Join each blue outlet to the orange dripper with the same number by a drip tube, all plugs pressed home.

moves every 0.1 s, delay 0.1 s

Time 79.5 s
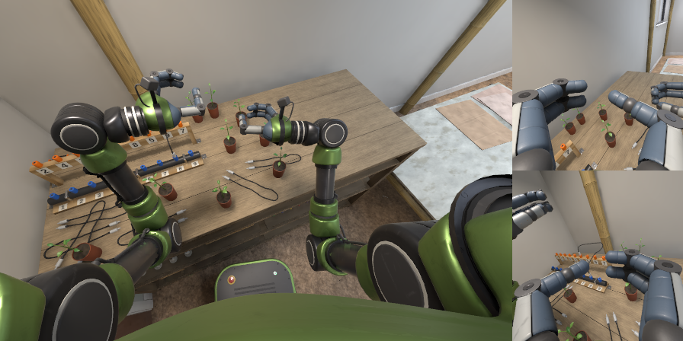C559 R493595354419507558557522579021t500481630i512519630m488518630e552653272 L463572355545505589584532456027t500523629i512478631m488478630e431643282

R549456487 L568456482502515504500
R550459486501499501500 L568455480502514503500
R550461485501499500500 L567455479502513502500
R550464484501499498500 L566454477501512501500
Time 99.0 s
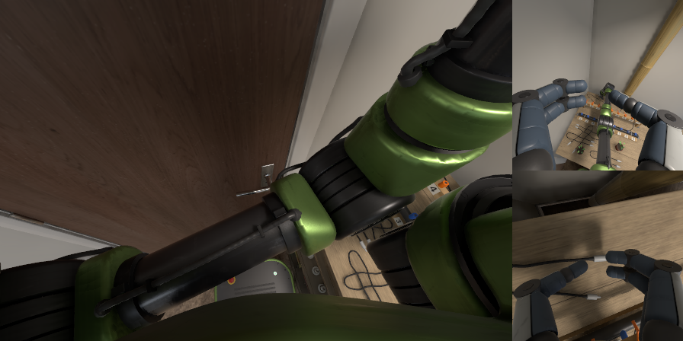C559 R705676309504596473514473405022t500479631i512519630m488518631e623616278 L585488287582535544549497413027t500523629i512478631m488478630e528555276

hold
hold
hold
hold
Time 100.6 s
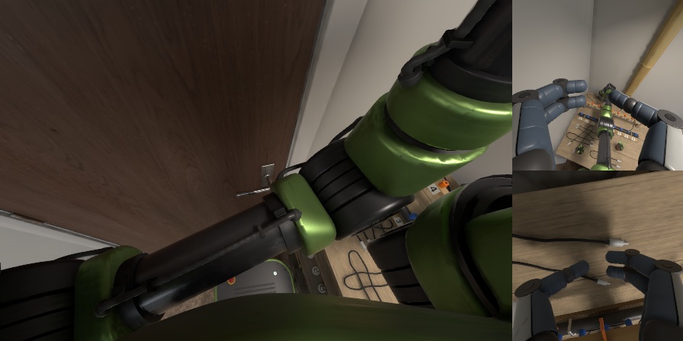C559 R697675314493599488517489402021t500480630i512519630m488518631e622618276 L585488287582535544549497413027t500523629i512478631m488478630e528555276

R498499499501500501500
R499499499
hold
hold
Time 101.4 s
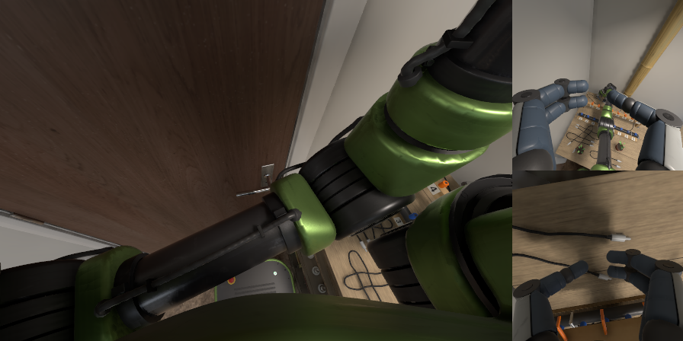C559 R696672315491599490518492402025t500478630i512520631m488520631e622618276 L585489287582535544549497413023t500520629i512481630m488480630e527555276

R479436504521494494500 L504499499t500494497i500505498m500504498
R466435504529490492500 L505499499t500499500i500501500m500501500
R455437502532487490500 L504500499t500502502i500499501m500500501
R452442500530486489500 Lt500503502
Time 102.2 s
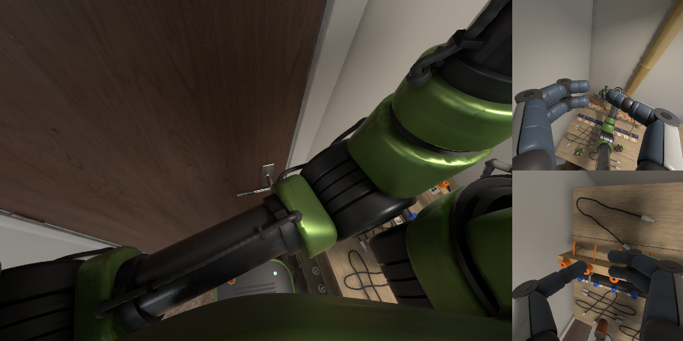C559 R678635318506592538539533414027t500477630i512521631m488521631e610634266 L588488288582535544548497413020t500519629i512482631m488482631e528555276

hold
R502487499502500499500
R504473499503500497500
R508454500504500495500
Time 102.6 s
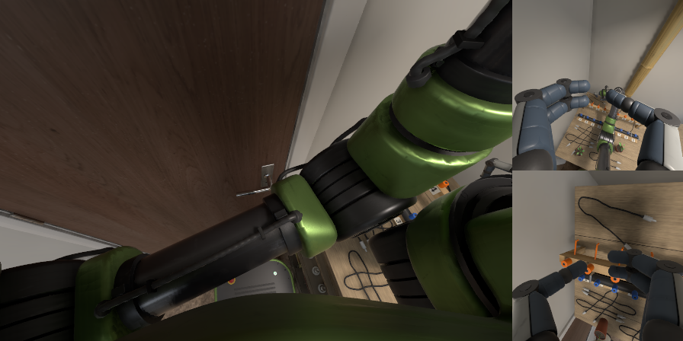C559 R678635318505592538539534414027t500477630i512521631m488521631e610633265 L588489288582535544549497413020t500519629i512482631m488482631e528555276

R511441501504500494500
R513429501505500493500
R514424501506500492500
R514422500506501492500
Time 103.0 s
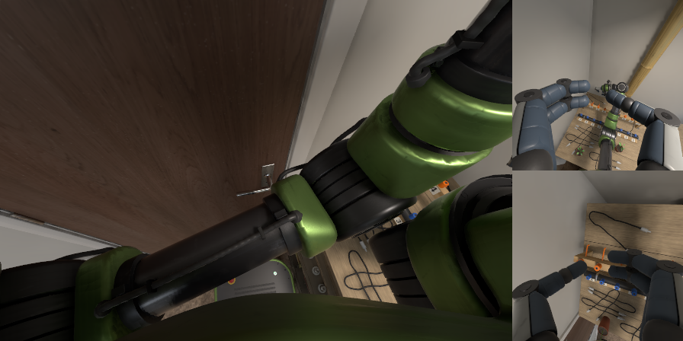C559 R682616319511590543541535416027t500477630i512521631m488521631e618626266 L588489288582535544549497413020t500519629i512482631m488482631e528555276

R514423500506501492500
R512428501505501493500
R511434501505501493500
R509444501505501494500
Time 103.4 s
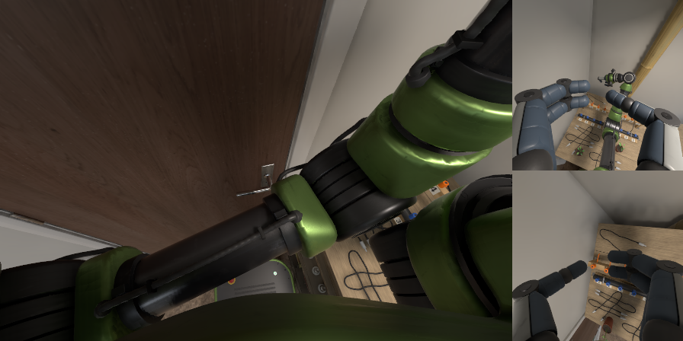C559 R688589320520585549544537418027t500477630i512521631m488521631e628613267 L588489288582535544549497413020t500519629i512482631m488482631e528555276

R508453500504501494500
R505466499503500496500
R503477499502500497500
hold
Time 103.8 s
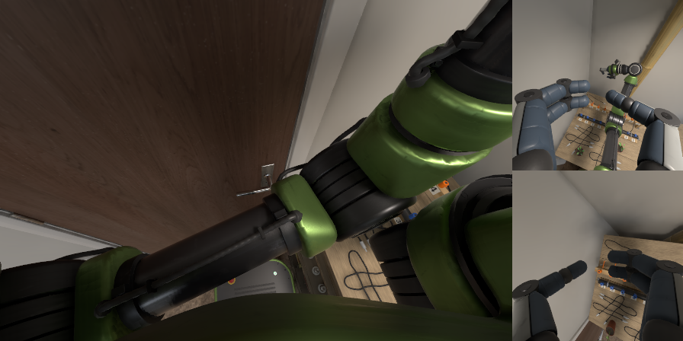C559 R691572321526581552546537419027t500477630i512521631m488521631e634602268 L588489288582535544549497413020t500519629i512482631m488482631e528555276

R499495499
hold
hold
hold
hold
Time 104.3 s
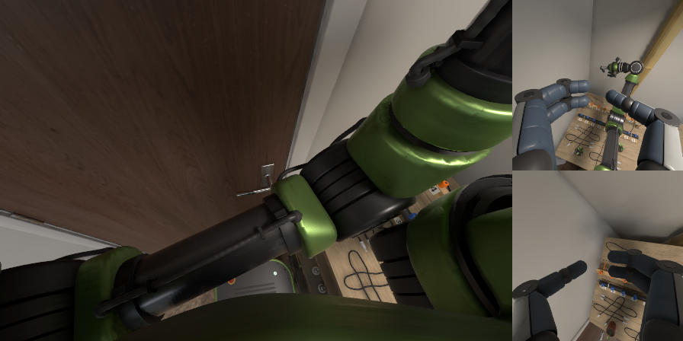C559 R692569321527580553546538420027t500477630i512521631m488521631e635601267 L588489288582535544549497413020t500519629i512482631m488482631e528555276

B499500495
B498501487
L499499497 B498503478
B497504469
B495504461
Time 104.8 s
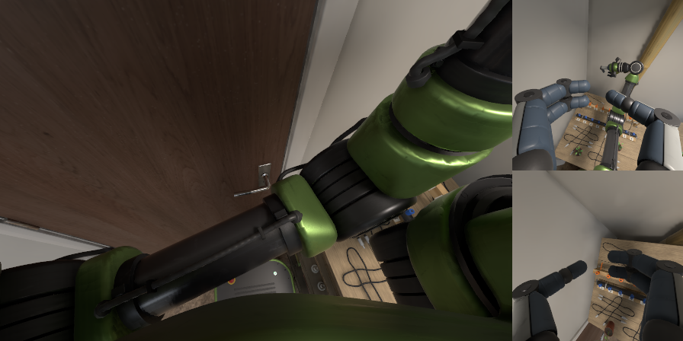C560 R692569321527580553546538420027t500477630i512521631m488521631e635601267 L588489287582535544548497413020t500519629i512482631m488482631e528555275

B494504453
B493506445
B493507438
B492507433
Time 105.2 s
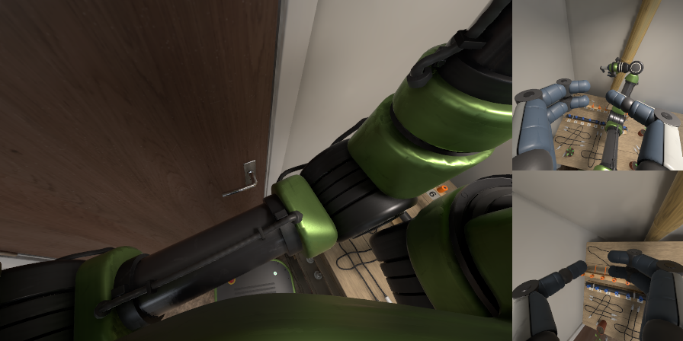C560 R692569321527580553546538420027t500477630i512521631m488521631e635601267 L588489287582535544548497413020t500519629i512482631m488482631e528555275

B492507428
B491508423
B491509420
B490509419
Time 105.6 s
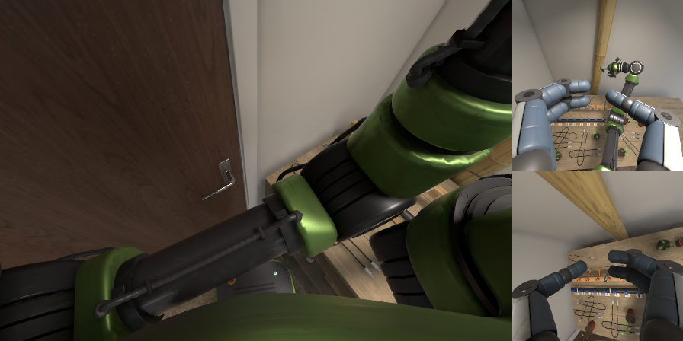C559 R692569321527580553546538420027t500477630i512521631m488521631e635601267 L588489287582535544549497413020t500519629i512482631m488482631e528555276

B490509418
B490509418
B491509419
B491508421
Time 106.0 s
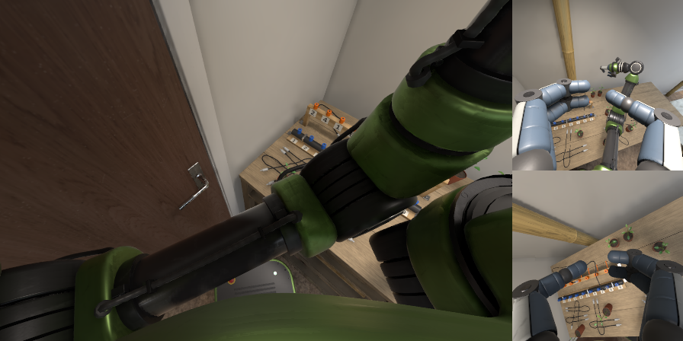C559 R692569321527580553546538420027t500477630i512521631m488521631e635601268 L587489287582535544549497413020t500519629i512482631m488482631e528555276

B491508424
B492508428
B493507433
R498498499 B493506439
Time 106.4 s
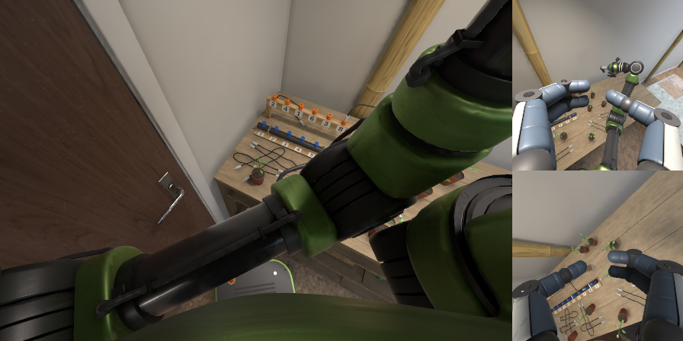C559 R692569321527580553546538420027t500477630i512521631m488521631e635601268 L588489288582535544549497413020t500519629i512482631m488482631e527555276

B493506447
B494505454
B496504462
B497503470
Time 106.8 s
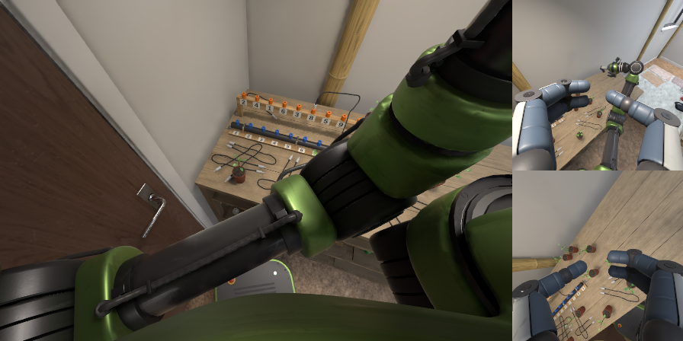C559 R692569321527580553546538420027t500477630i512521631m488521631e635600268 L588489288582535545549497413020t500519629i512482631m488482631e528555276

B498502479
B498501489
B499500495
B500500493
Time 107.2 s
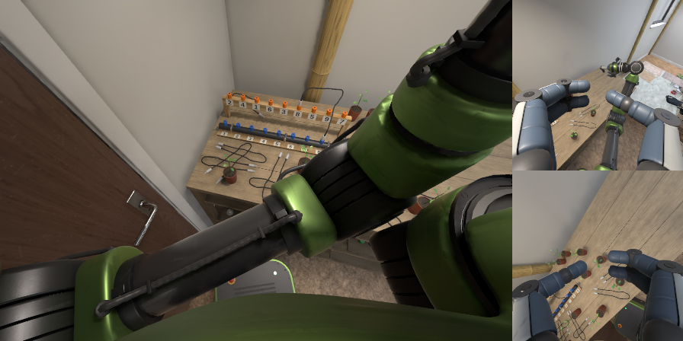C559 R692569321527580553546538420027t500477630i512521631m488521631e635600268 L588489288582535545549497413020t500519629i512482631m488482631e528555276

B501499484
B502499475
B502499466
B502499457
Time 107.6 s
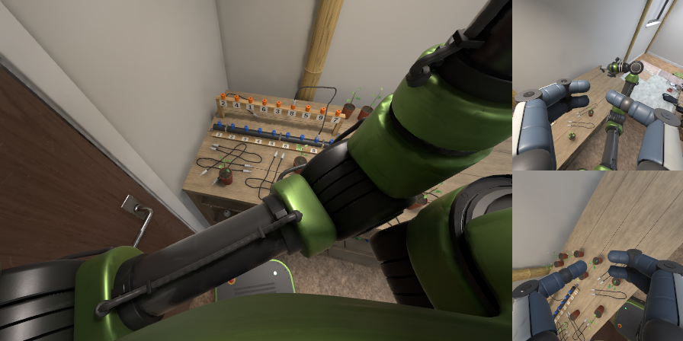C560 R692569321527580553546537420027t500477630i512521631m488521631e636600267 L588488288582535544549497413020t500519629i512482631m488482631e528555276

B502498450
B503498443
B504498436
B504498431
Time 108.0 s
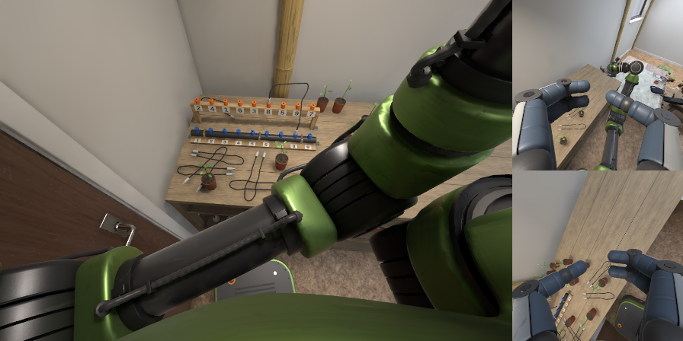C559 R692569321527580553546538420027t500477630i512521631m488521631e635600267 L588489287582535544548497413020t500519629i512482631m488482631e528555276

B504497427
B504497423
B504497419
B504497418
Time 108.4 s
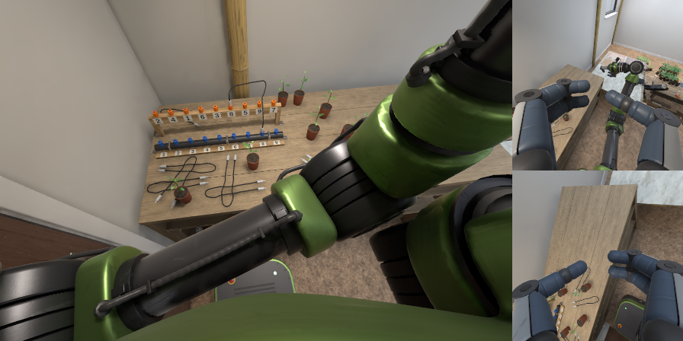C560 R692569321527580553546538420027t500477630i512521631m488521631e635600267 L588489288582535544549497413020t500519629i512482631m488482631e528555276

B504497417
B504497418
B504497419
B504498422
